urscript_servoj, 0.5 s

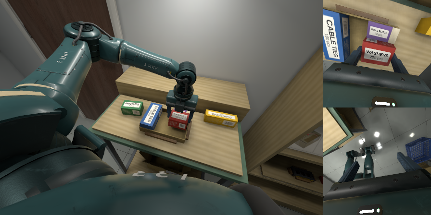R joints -9 110 30 133 -62 90 -130, 292 -297 271, 0 0 -100, 0 -100 0, 110. L joints 99 43 -111 109 -88 74 -100, 429 176 94, 0 0 -100, 26 -97 0, 78. Torso joints 401. Base. Head 34 46. Camera 97 45 510, 58 39 -71, 56 -83 0
servoj([-0.1604, 1.9250, 0.5249, 2.3227, -1.0789, 1.5744, -2.2648]) # right
rq_move(0) # right
servoj([1.7274, 0.7514, -1.9403, 1.9021, -1.5431, 1.2876, -1.7521]) # left
rq_move(73) # left
set_torso([0.401])
set_base([0.000, 0.000, 0.0000])
set_head([0.5888, 0.7961])

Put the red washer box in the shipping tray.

servoj([-0.1588, 1.9225, 0.5241, 2.3238, -1.0799, 1.5758, -2.2645]) # right
servoj([1.6717, 0.7258, -1.9582, 1.8742, -1.5920, 1.2437, -1.7407]) # left
rq_move(99) # left
set_base([0.000, 0.000, 0.0001])
set_head([0.5862, 0.7960])
